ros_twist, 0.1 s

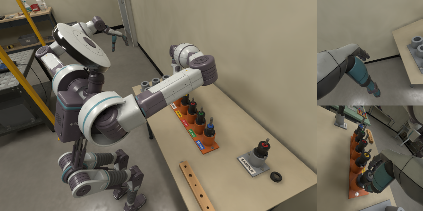R 671 -44 165, 0 1 -100, -77 -64 0, 56, tips 21 20 153, 34 96 155, 9 96 154. L 603 587 330, 0 0 -100, -100 0 0, 119, tips 22 14 152, 30 -130 154, 6 -130 154. Camera -47 -740 916, 44 59 -68, 74 -66 -10

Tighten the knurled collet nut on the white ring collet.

right_twist: {linear: {x: -0.004, y: 0.003, z: 0.001}, angular: {x: 0.00, y: 0.00, z: 0.00}}
right_gripper: {position: 0.054}
right_thumb: {thumb_x: 0.000, thumb_y: 0.015, thumb_z: 0.000}
right_index: {index_x: 0.003, index_y: -0.022, index_z: 0.003}
right_middle: {middle_x: 0.001, middle_y: -0.019, middle_z: 0.000}
left_twist: {linear: {x: -0.001, y: 0.001, z: 0.000}, angular: {x: 0.00, y: 0.00, z: 0.00}}
left_gripper: {position: 0.119}
left_thumb: {thumb_x: 0.000, thumb_y: 0.000, thumb_z: 0.000}
left_index: {index_x: 0.000, index_y: 0.000, index_z: 0.000}
left_middle: {middle_x: 0.000, middle_y: 0.000, middle_z: 0.000}
